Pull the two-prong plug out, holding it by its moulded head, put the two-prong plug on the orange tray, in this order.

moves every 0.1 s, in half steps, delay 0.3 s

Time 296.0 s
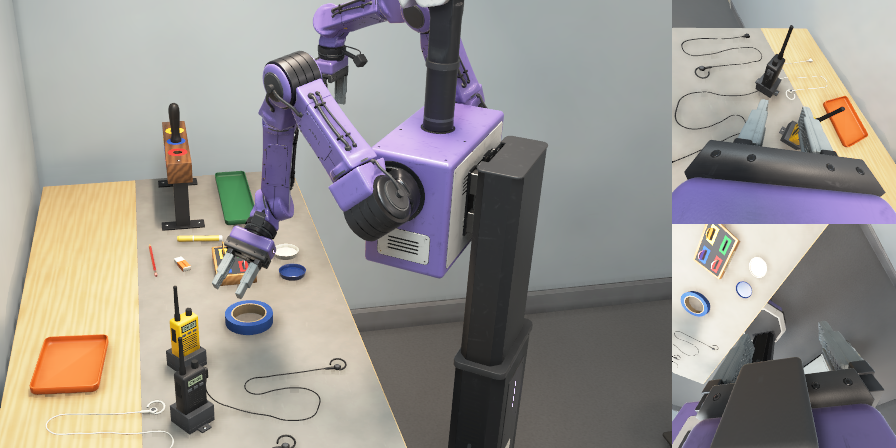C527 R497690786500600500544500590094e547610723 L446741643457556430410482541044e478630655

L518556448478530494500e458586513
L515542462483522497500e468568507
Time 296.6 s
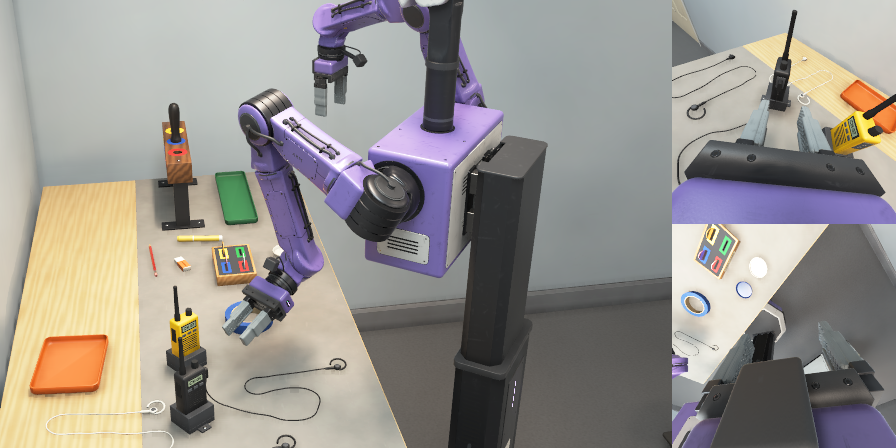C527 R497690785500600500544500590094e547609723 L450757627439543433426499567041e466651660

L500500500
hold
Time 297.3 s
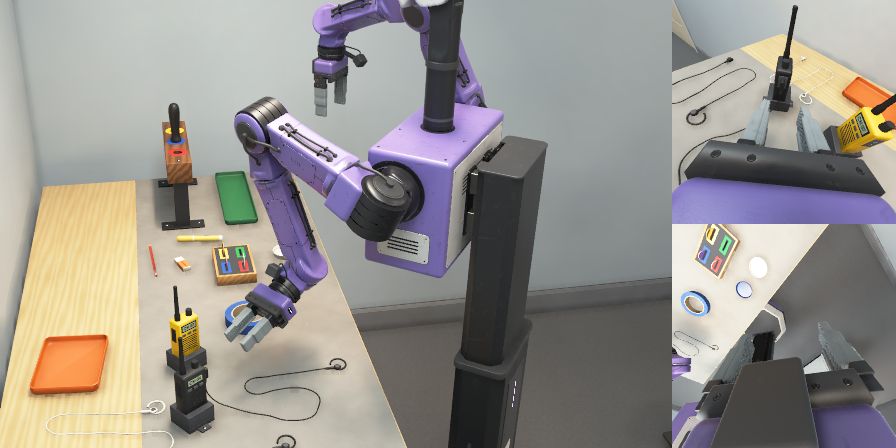C527 R497690785500600500544500590094e547609723 L451759626438542434427500569038e465654660

L462524450503496499500e472518465
L465522457e473518466
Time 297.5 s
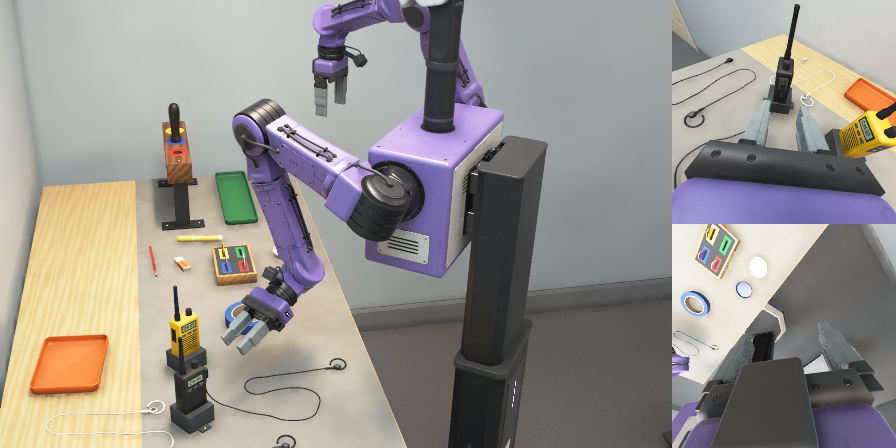C527 R497690785500600500544500590094e547609723 L449760623438542434427500568038e464655659

L469520461500498500500e478518474
L472518468500500500497e482518478
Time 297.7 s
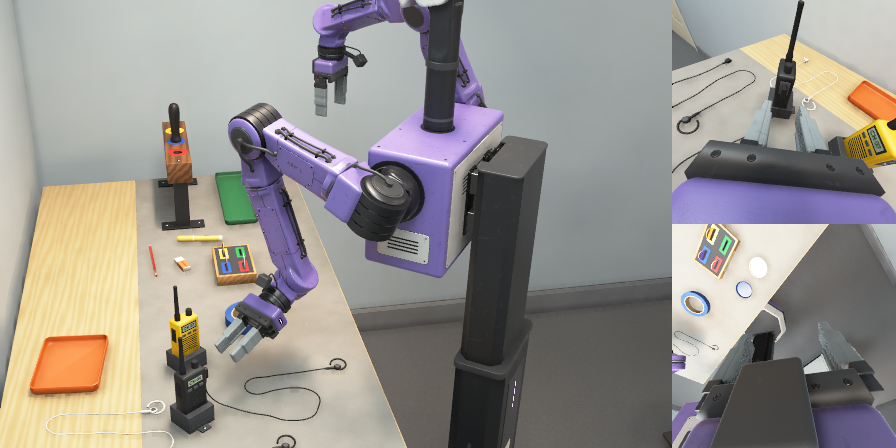C527 R497690785500600500544500590094e547609723 L446762619438542434427500568035e462656657

L475516472e487516483
L479514476e488514484
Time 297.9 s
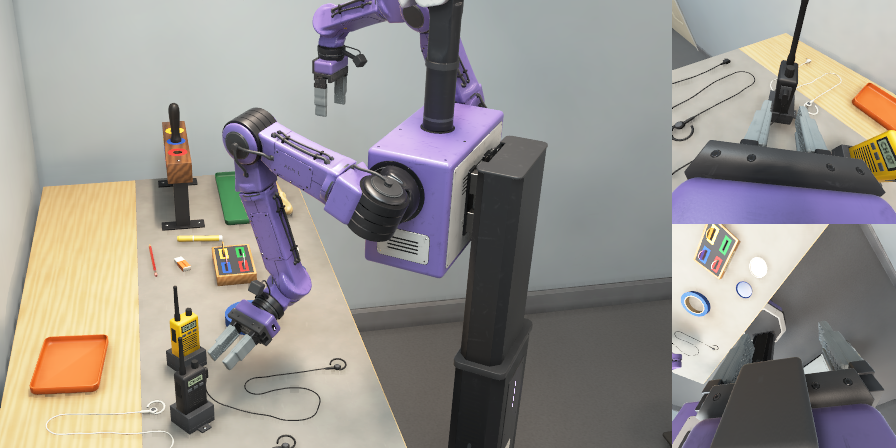C527 R497690785500600500544500590094e547609723 L443764616439543433426500567035e460658654

L485510482e490510485
L492506491e495506493
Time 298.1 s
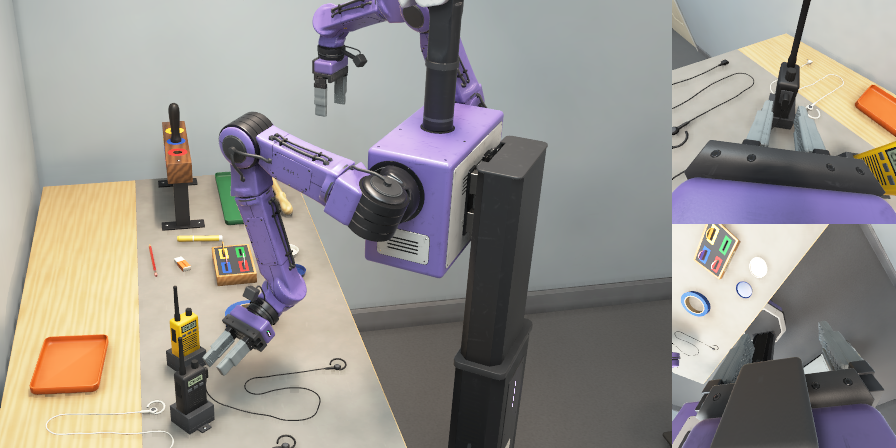C527 R497690785500600500544500590094e547609723 L441765613439542433426500567032e458659652

hold
hold
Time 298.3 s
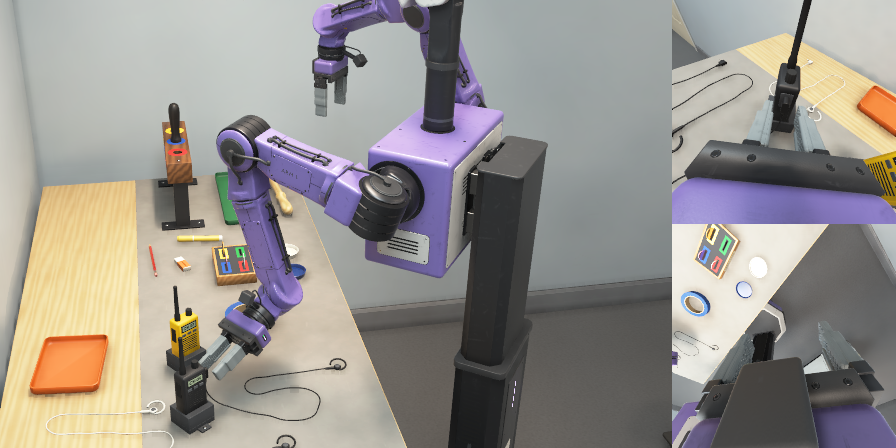C527 R497690785500600500544500590094e547610723 L439766611439542433426500567032e457660651

L500500500
L500500500500500500468
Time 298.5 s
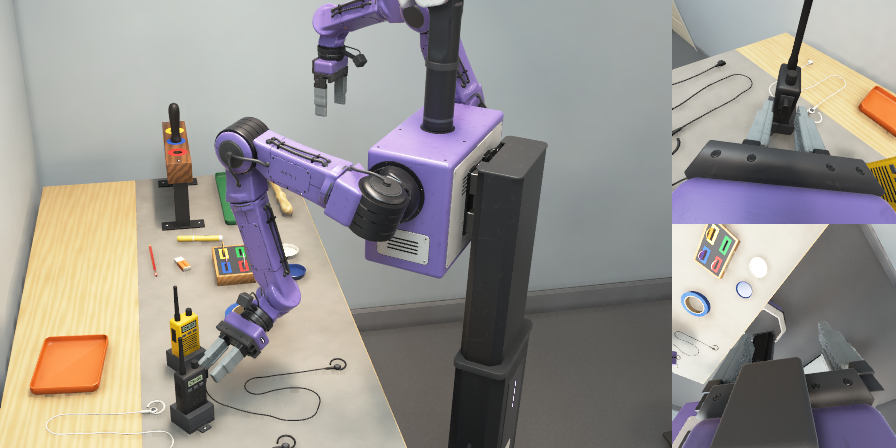C527 R497690785500600500544500590094e547610723 L438767610439543433426500567032e456661650

hold
hold
hold
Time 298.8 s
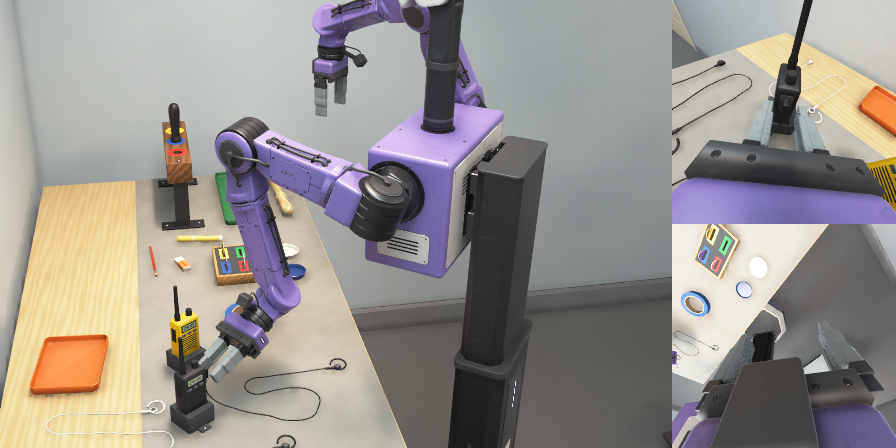C527 R497690785500600500544500590094e547610723 L438767610439543433426500567032e456661650

hold
hold
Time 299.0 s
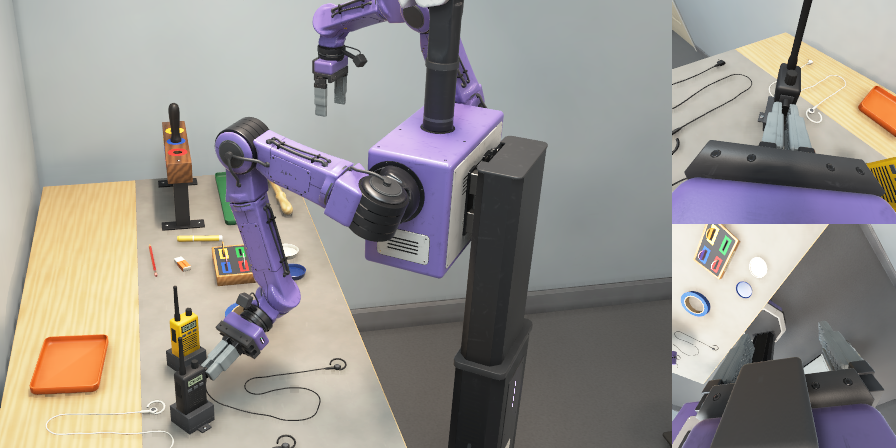C527 R497690785500600500544500590094e547610723 L438767610439543433426500567009e456661650

L508500507
L514500515
L522500522
L530500531
L539500541
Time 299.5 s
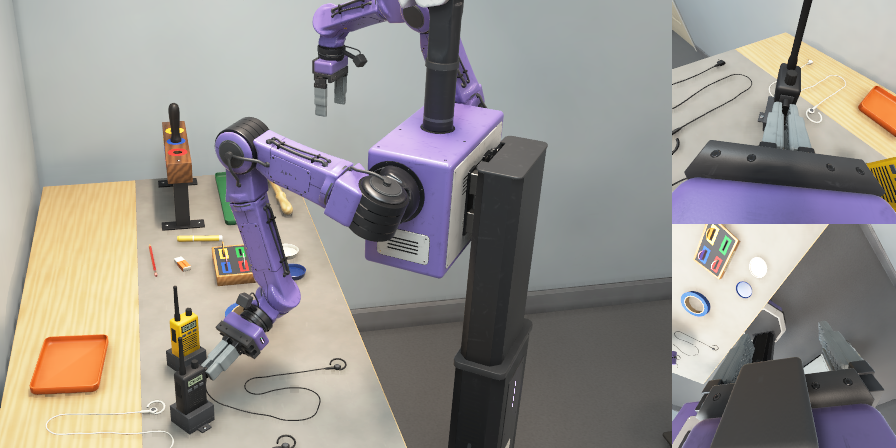C527 R497690785500600500544500590094e547610723 L438767610439543433426500567009e456661650

L543496546e516498525
L541478545e519482523
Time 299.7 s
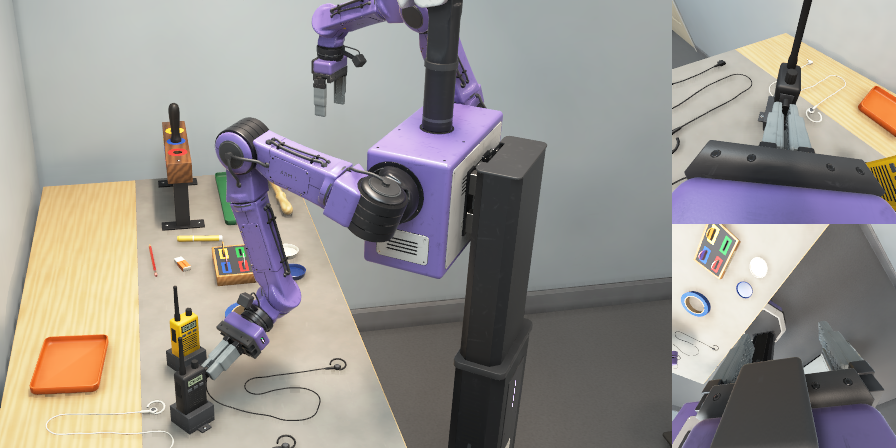C527 R496690785500600500544500590094e547610723 L439767611439542433426500567009e457661652

L539456541
L533430535
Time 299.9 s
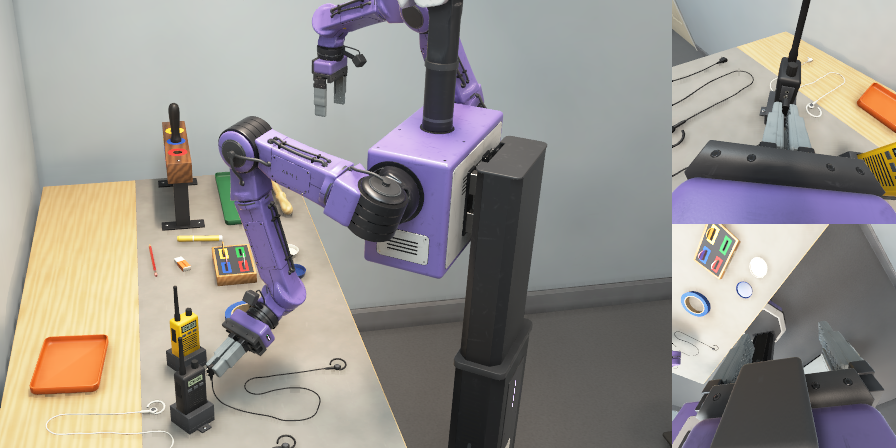C527 R497690785500600500544500590094e547610723 L442767614439542433426500567009e458661654

L527416529
L519418523e529422486
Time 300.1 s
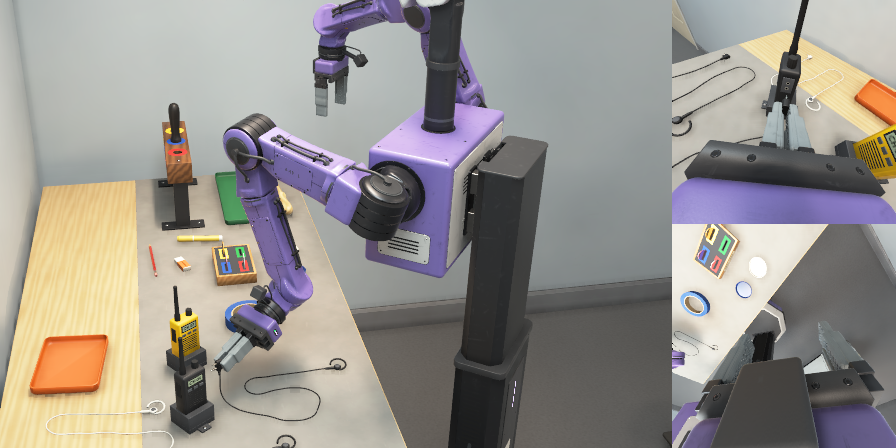C527 R497690786500600500544500590094e547610723 L445766618439543433426500567009e460661656

L513434514
L506460506
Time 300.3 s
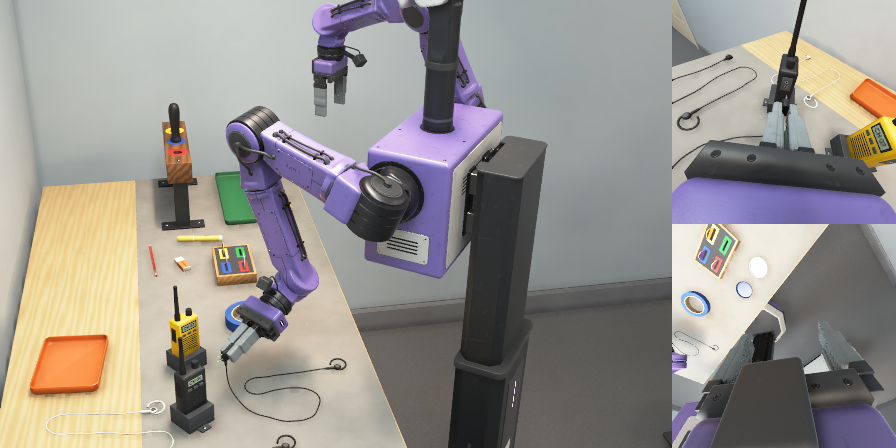C527 R496690785500600500544500590094e547610723 L448762621439543433426500567009e462656657

hold
hold
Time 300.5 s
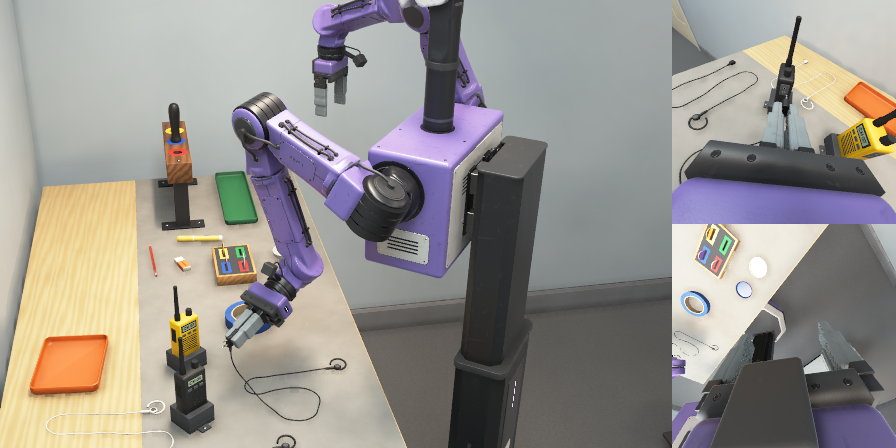C527 R497690786500600500544500590094e547610723 L450754623439543434426500568009e465649656

hold
hold
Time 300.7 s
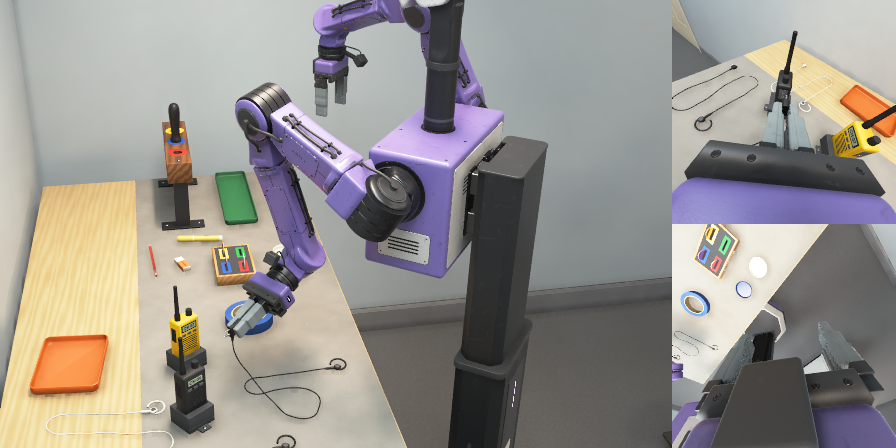C527 R497690785500600500544500590094e547610723 L451750624439543433426500567009e466645655

L488486500
L473472498501502498500
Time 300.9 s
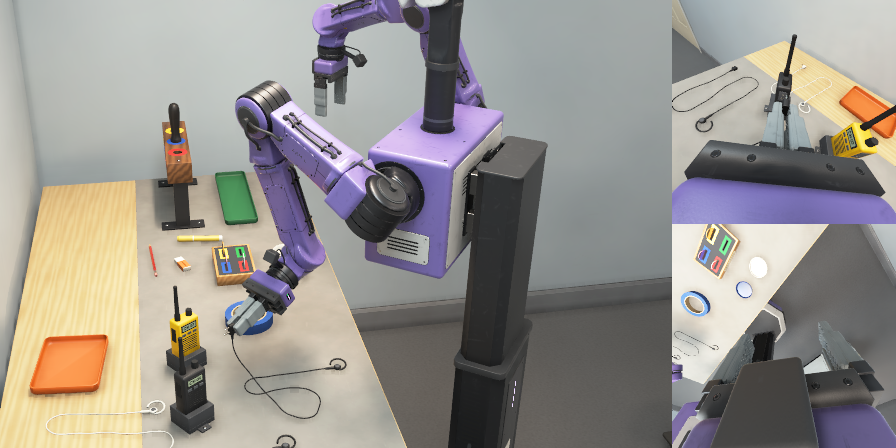C527 R497690785500600500544500590094e547610723 L451749624439543433426500567009e466644655

L450448499500506496500
L431430499501508494500e505424411
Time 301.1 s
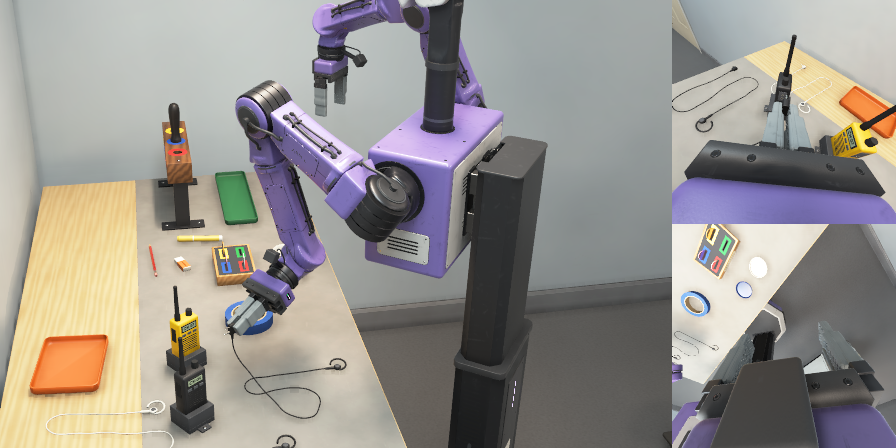C527 R497690785500600500544500590094e547610723 L451749624439543433426500567009e466644655

L410418499502512492500e510416386
L396414500503516490500e512422366
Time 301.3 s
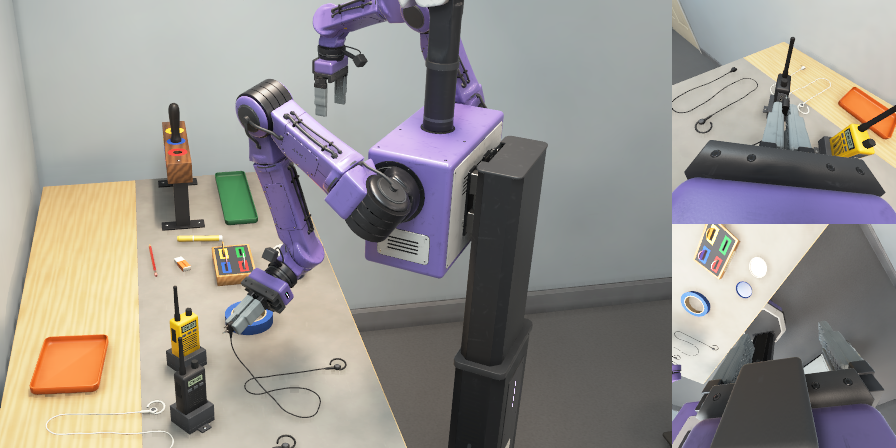C527 R497690785500600500544500590094e547610723 L449748624439543433426500567009e466642653

L382424501504520489500e514440360
L373434503504524486500e510462358
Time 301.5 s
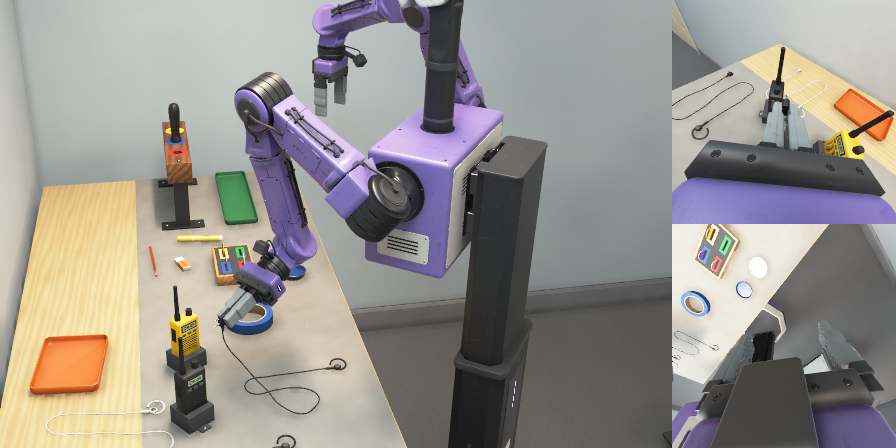C527 R497690785500600500544500590094e547610723 L444743624439544435427501569009e467637647

L363452506505528484500e502486365
L359466509505532480500e495506372
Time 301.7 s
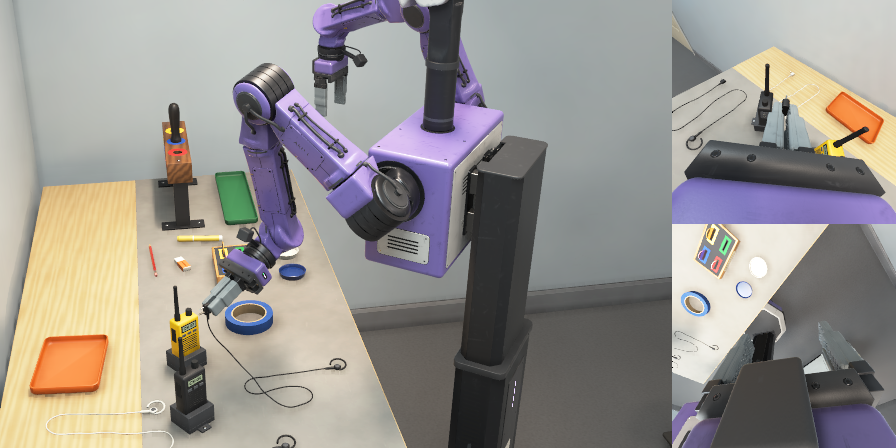C527 R497690785500600500544500590094e547609723 L437736624438547437430502571009e467630637

L355486511506536478500e485524385
L356500514507540476500e480538398
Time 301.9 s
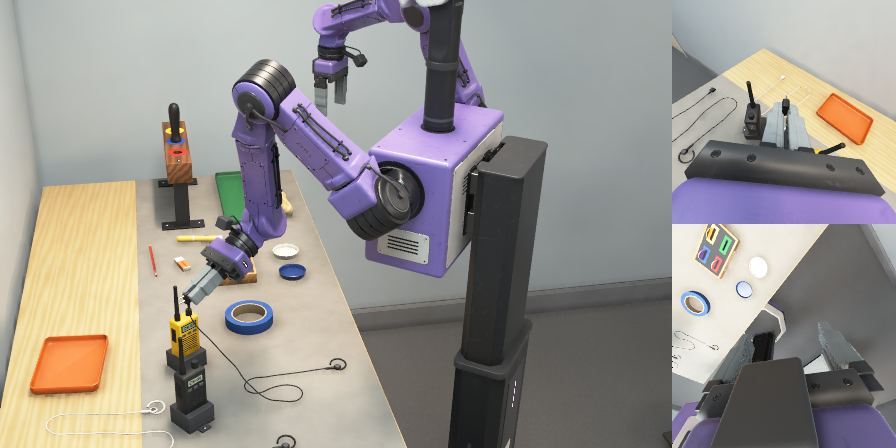C527 R497690785500600500544500590094e547610723 L427731625436550441434504575009e468626625

L361518517508542474500e475550416
L371530520509542473500e471558435
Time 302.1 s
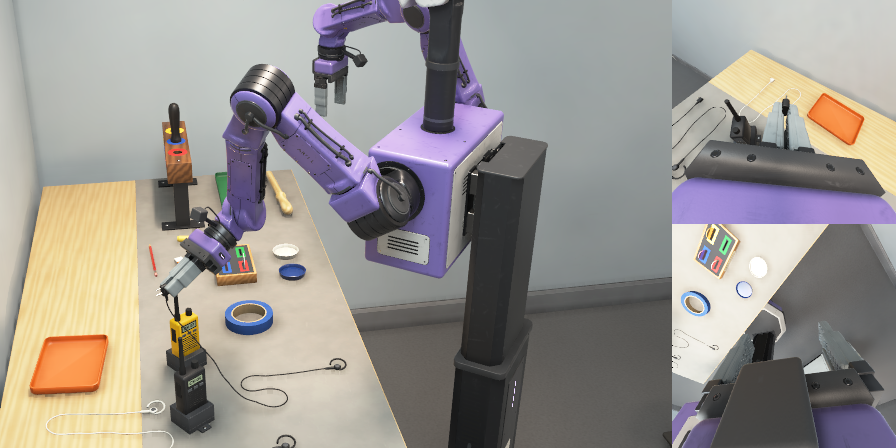C527 R497690785500600500544500590094e547610723 L416727625435554447441507580009e468625615

L387546525509542473500e467562453
L400558530509542473500e464564470
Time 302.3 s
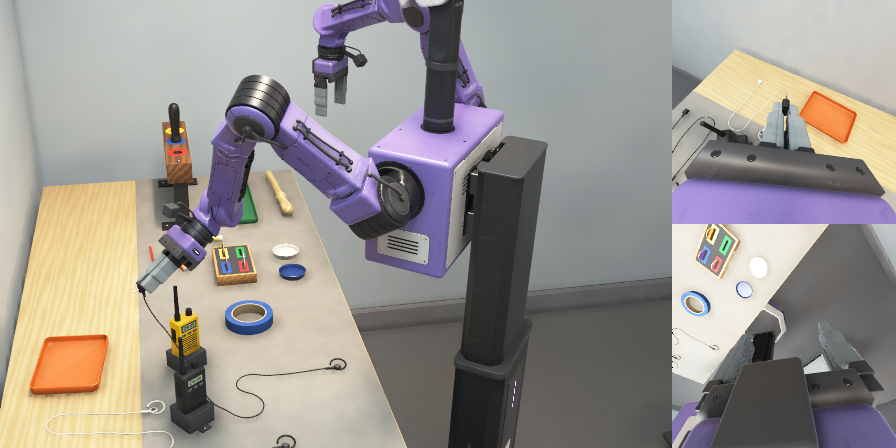C527 R497690785500600500544500590094e547609723 L404727626433559455449509586009e467628607

L416572534509544473500
L428584537509542473500
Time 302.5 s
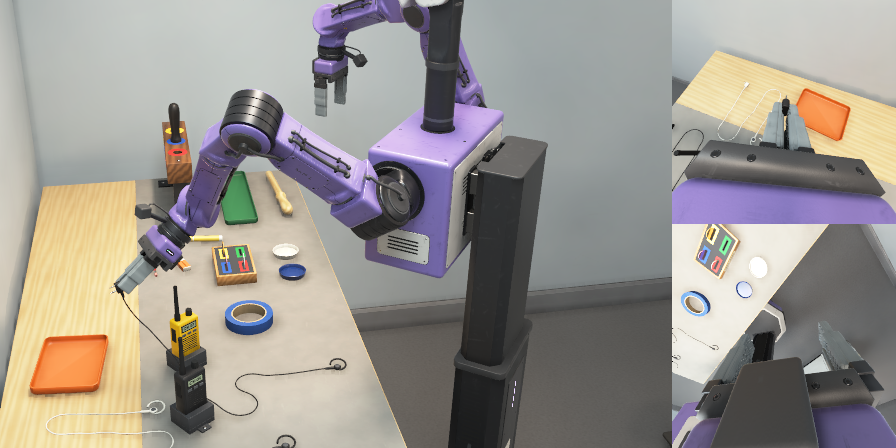C527 R497690785500600500544500590094e547610723 L394729628434565463460511591009e464632601

L439594538512542472500
L447600541512542472500
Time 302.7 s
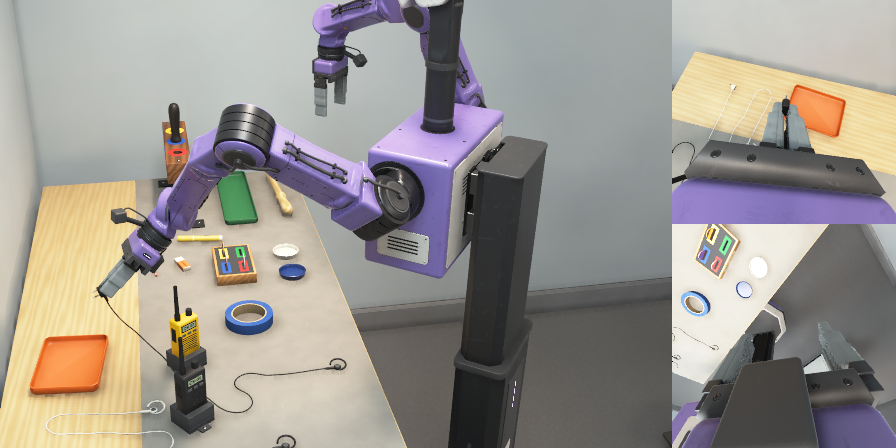C527 R497690785500600500544500590094e547610723 L385733630435571472471512595009e461637598

L451602541512542472500e460590514
L453602542509542473500e462604513
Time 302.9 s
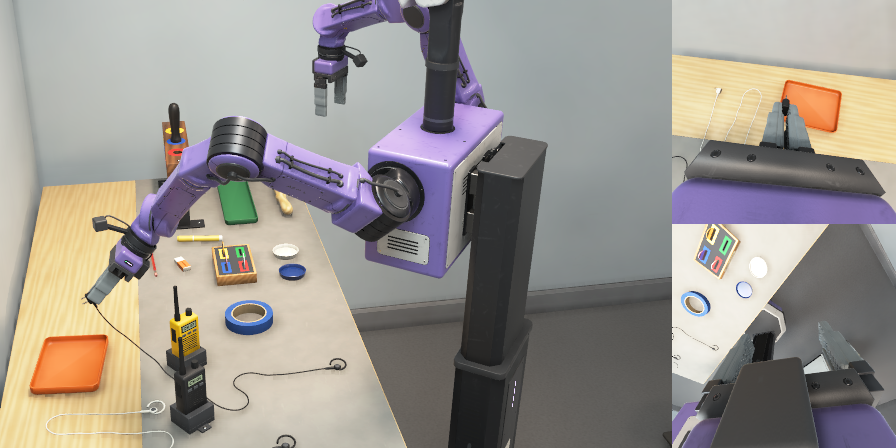C527 R497690785500600500544500590094e547610723 L379739632439576480483512598009e458643598

L455598541509540473500
L460590537510536475500
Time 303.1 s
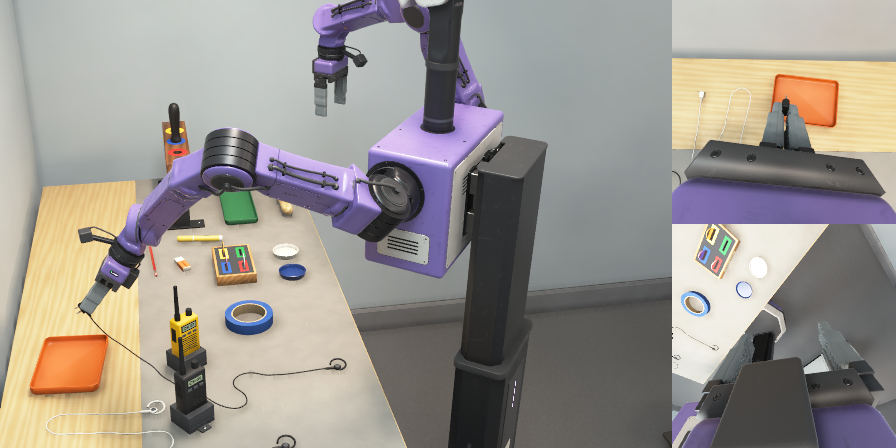C527 R497690785500600500544500590094e547610723 L374747635443582489495510599009e455648599

L470574529509530480500
L478556522508522486500
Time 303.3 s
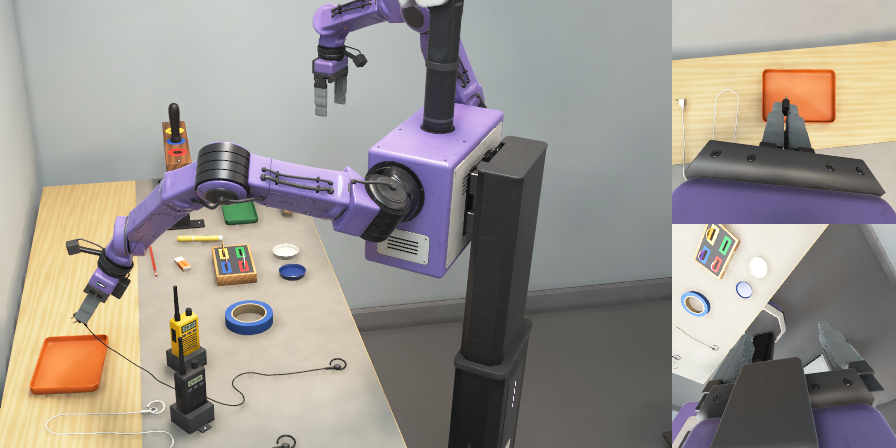C527 R497690785500600500544500590094e547610723 L370755638449586497507508599009e452656601

L489534515505514491500
hold
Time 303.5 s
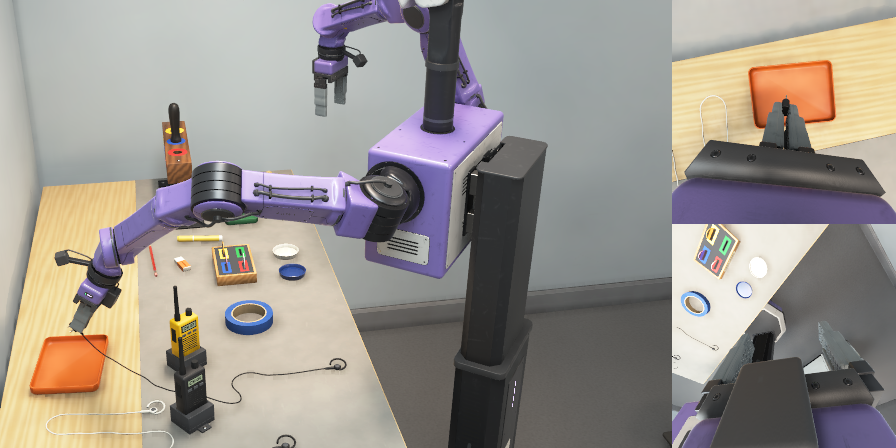C527 R497690785500600500544500590094e547610723 L367762641456590504518505598009e449665602

hold
hold
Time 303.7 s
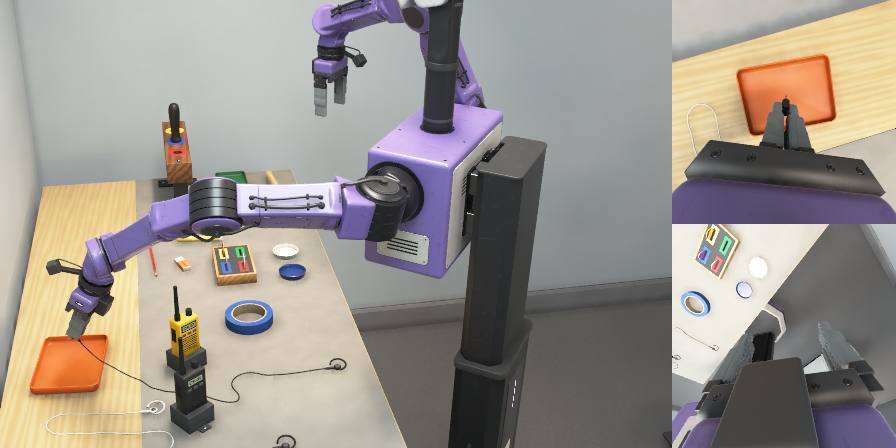C527 R496690785500600500544500590094e547610723 L364767643461591509525502597009e448672603

hold
L502502501
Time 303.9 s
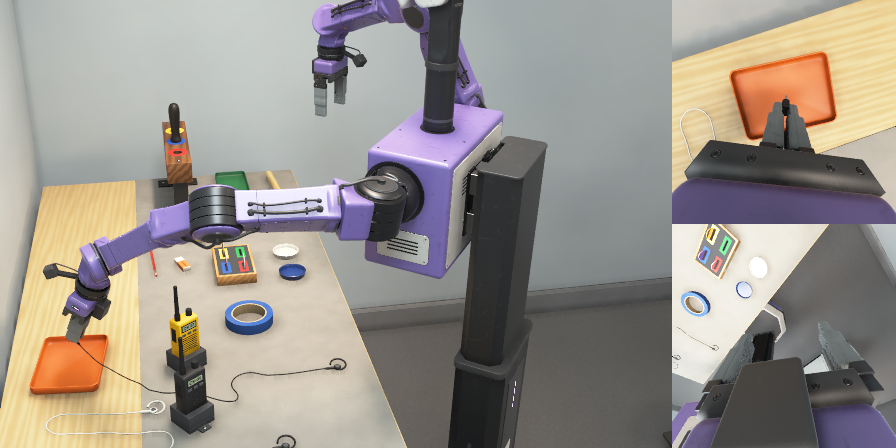C527 R496690785500600500544500590094e547610723 L364769644462592511528500596009e448675604

hold
hold
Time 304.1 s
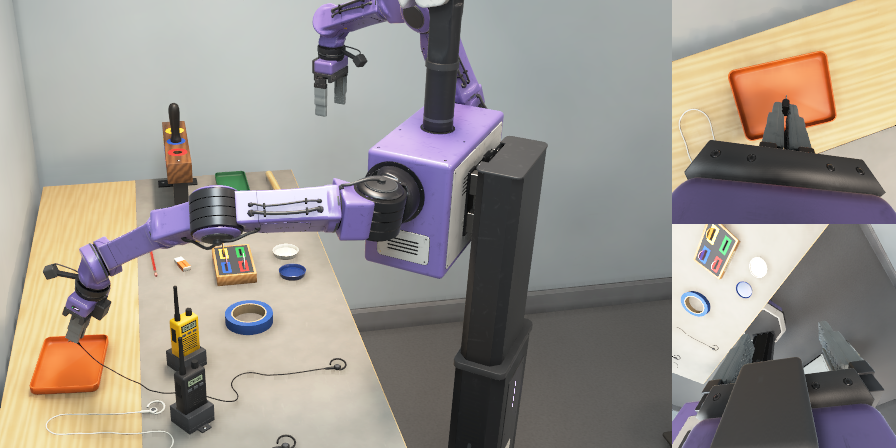C527 R497690785500600500544500590094e547610723 L364769644462592511528500596009e448675604

L501500503
hold
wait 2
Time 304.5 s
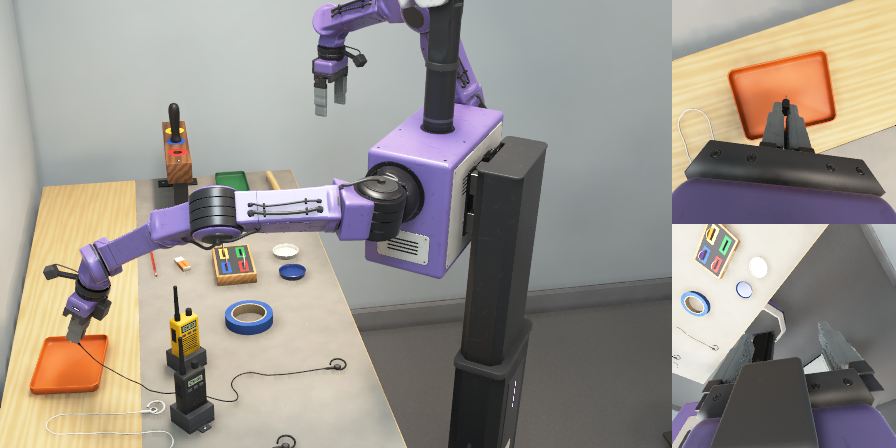C527 R497690785500600500544500590094e547610723 L364769644463592511528500596009e448675604

hold
L500516500
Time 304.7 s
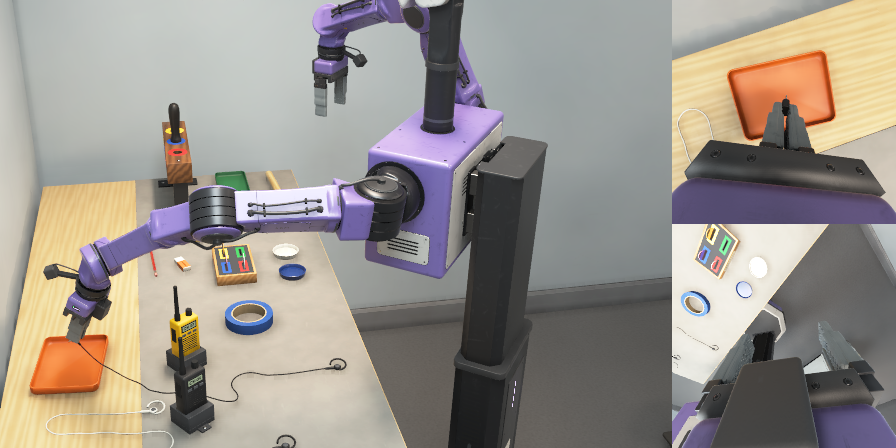C527 R497690785500600500544500590094e547610723 L364769644463592511528500596009e448675604

L500532500
L500554500
L500562500
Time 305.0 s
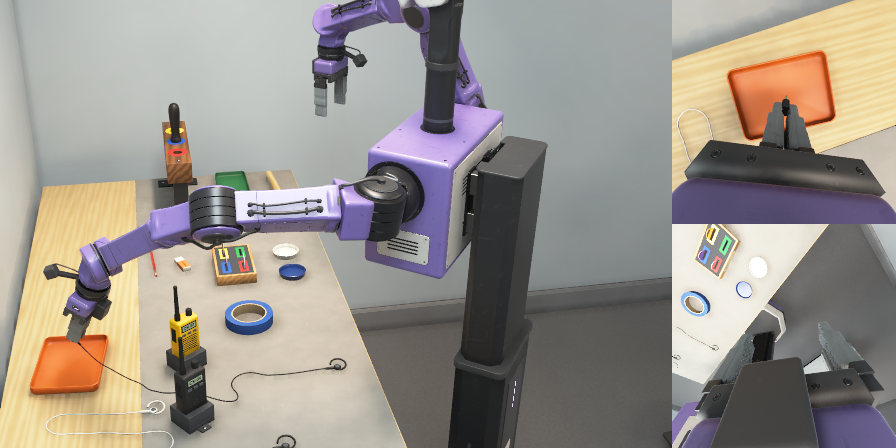C527 R497690785500600500544500590094e547610723 L364769644463592511528500596009e448675604

L500562500
L501552498
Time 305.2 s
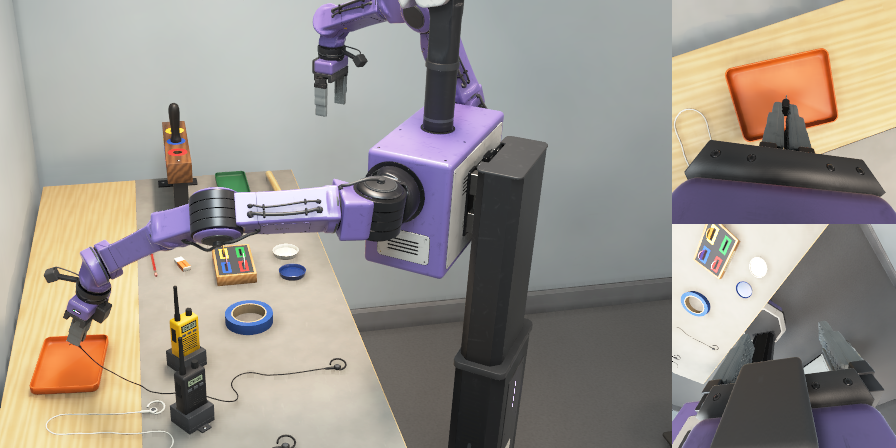C527 R497690785500600500544500590094e547610723 L364772644463592511528500596009e448677605

L500538500
L500528500
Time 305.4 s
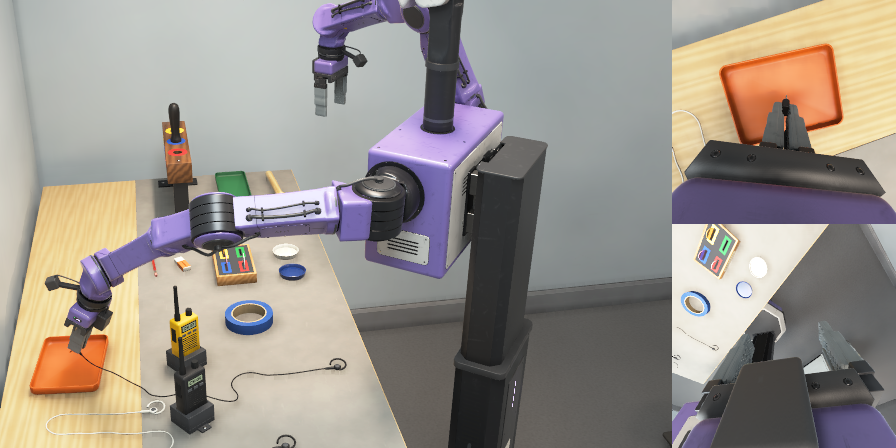C527 R497690785500600500544500590094e547610723 L364777644463592511528500596009e447680607

L500518500
hold
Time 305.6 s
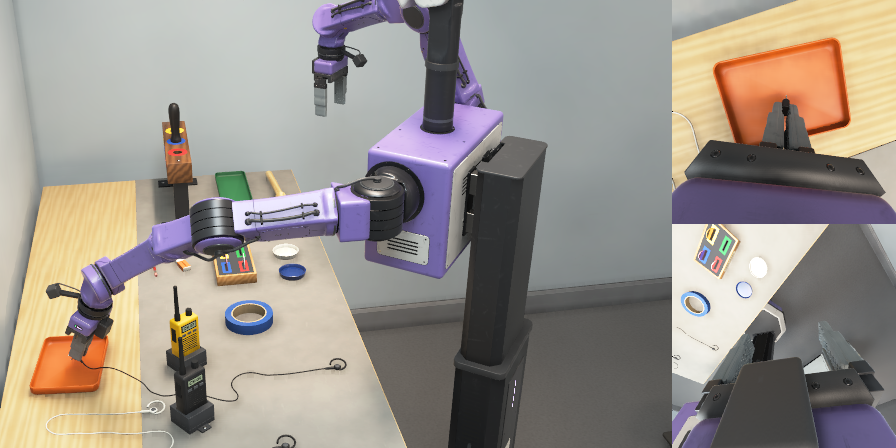C527 R497690785500600500544500590094e547610723 L364782644463592511528500596009e447683608

hold
hold
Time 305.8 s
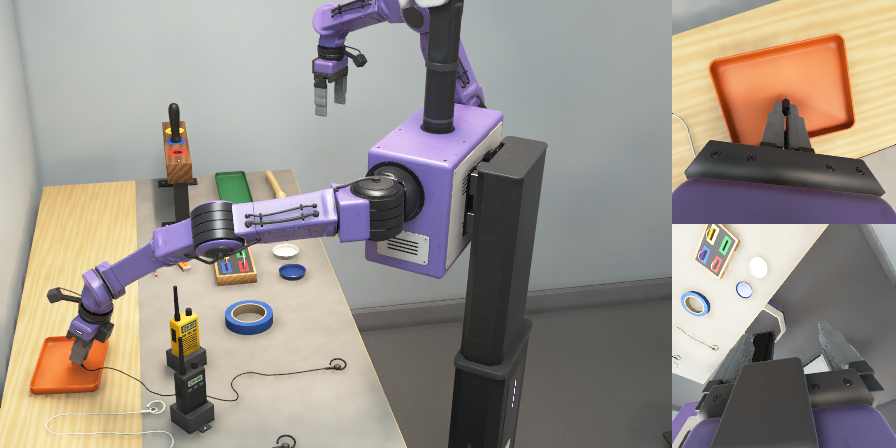C527 R497690785500600500544500590094e547610723 L364784644463592511528500596009e447685609

L503504499500500500531
hold
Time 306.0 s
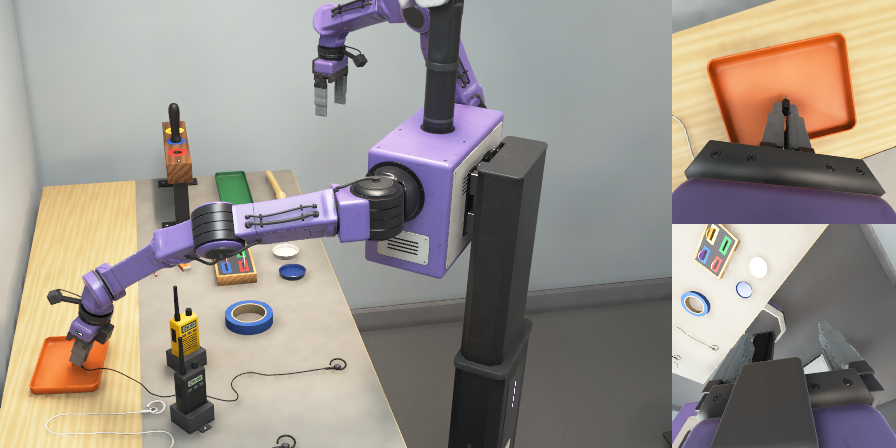C527 R497690785500600500544500590094e547610723 L364784644462592511528500596009e447686610

L500502500
hold
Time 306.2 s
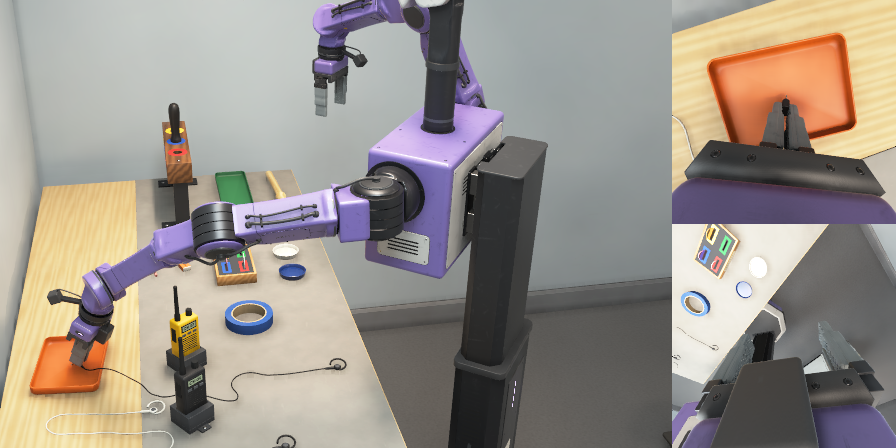C527 R497690785500600500544500590094e547610723 L364784644462592511528500596012e447686610

L500496500500500500504
L503484499
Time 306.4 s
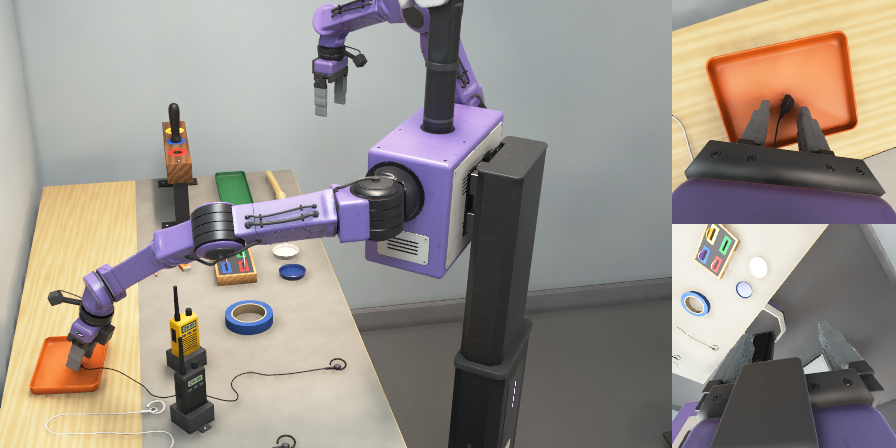C527 R497690785500600500544500590094e547610723 L364785644462592511528500596040e447686610

L505466499500500500509
L511440497
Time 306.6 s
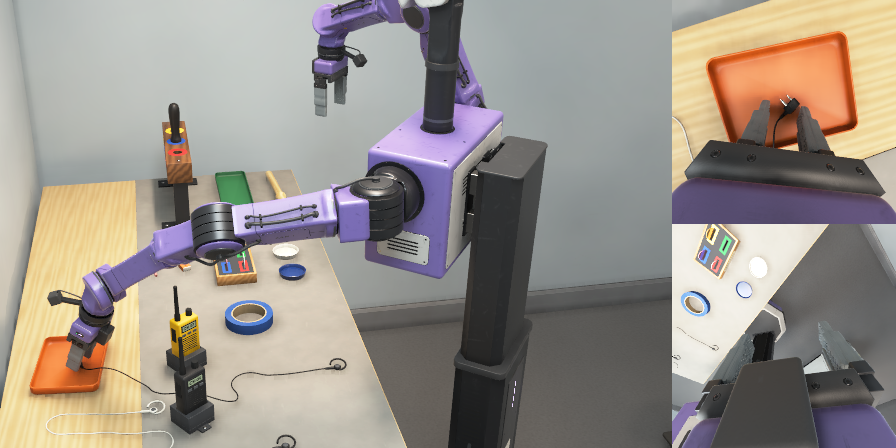C527 R497690785500600500544500590094e547610723 L364785644462592511528500596044e447686610

L515416495500500500520
L520394493e510418446
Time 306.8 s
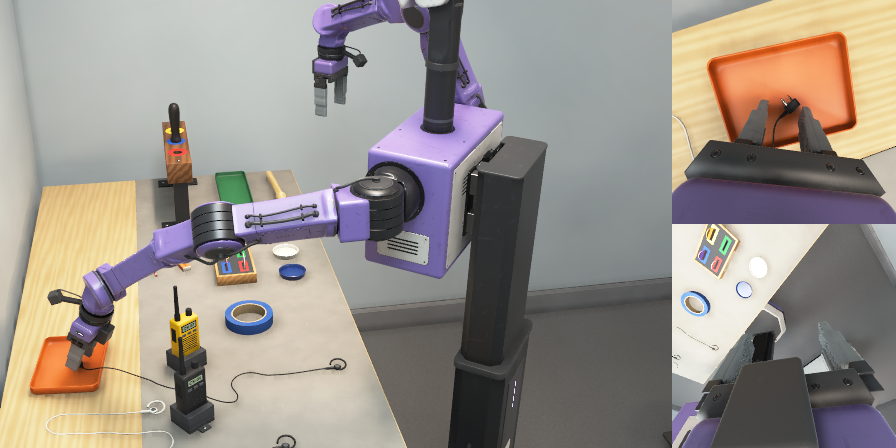C527 R497690785500600500544500590094e547610723 L364784644462592511528500596053e447686610

L525382493500500500515e517412443
L525384493e521422443
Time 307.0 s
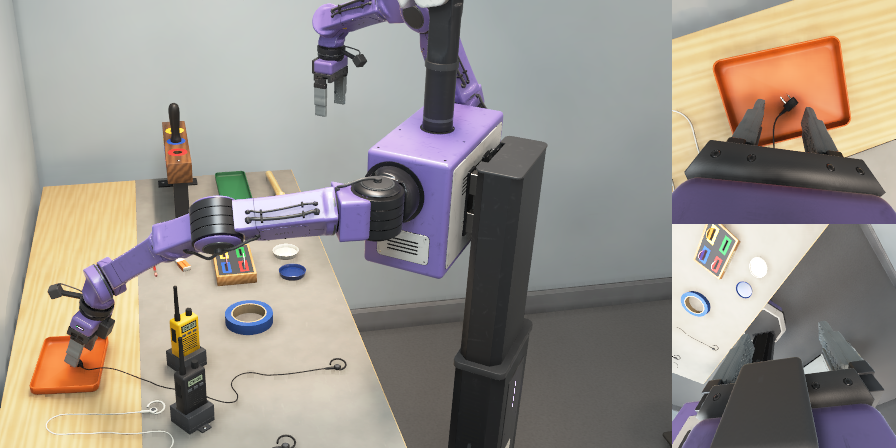C527 R496690785500600500544500590094e547610723 L365779644462592511528500596068e447682608

L524394495500500500506
L519416495
